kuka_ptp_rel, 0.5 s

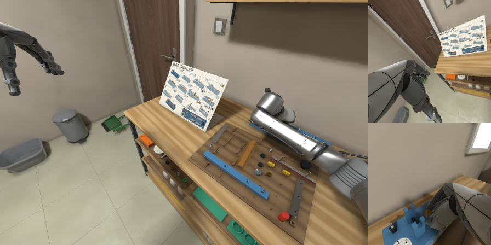R joints 47 47 -46 85 16 -103 143, 759 -451 87, 51 -13 -85, -19 -98 4, 6, tips 16 36 133, 17 68 136, 7 49 68, -11 47 60. L joints 52 112 -17 131 102 -76 48, 472 400 414, 0 0 -100, -100 0 0, 104, tips 9 10 133, 25 -112 135, 6 -113 135, -11 -113 131. Torso joints 661. Base. Camera 139 6 569, 76 4 -65, 6 -100 0

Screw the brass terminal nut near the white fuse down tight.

R: PTP_REL {A1 -9.06, A2 17.86, A3 0.93, A4 9.62, A5 13.62, A6 44.84, A7 -33.09}
R: GRIP(5.7)
R: SET_index({index_x -0.2, index_y 1.1, index_z -0.4})
L: PTP_REL {A1 -0.31, A2 0.12, A3 -0.25, A4 0.06, A5 -0.20, A6 0.48, A7 -0.06}
SET_torso({t1 1.7})
SET_base({forward 0.0, left 0.0, turn_left 0.05})
